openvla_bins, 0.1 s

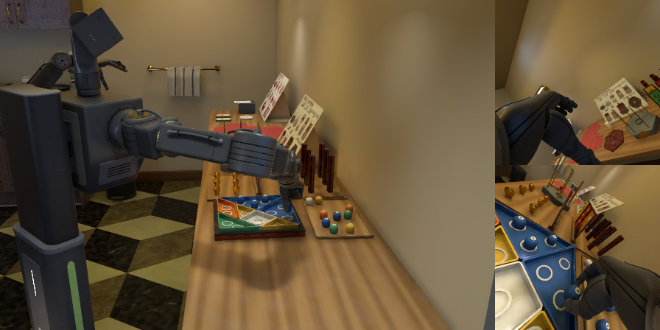R 124 125 1367, 2 93 35, 33 -34 88, 12, tips 13 22 104, 13 56 105, 5 38 53, -8 35 47, -18 35 43. L -509 -333 1709, 57 63 52, -67 73 -14, 81, tips 13 10 103, 18 -89 104, 3 -90 105, -11 -90 102, -24 -88 86. Base. Camera 606, 0 -95 -31

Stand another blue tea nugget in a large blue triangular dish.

128 130 129 128 128 128 0 128 128 128 128 128 128 128 128 128 128 128 128 128 128 128 128 128 128 128 128 128 255 128 128 128 128 128 128 128 128 128 128 128 128 128 128 128 128 128 128
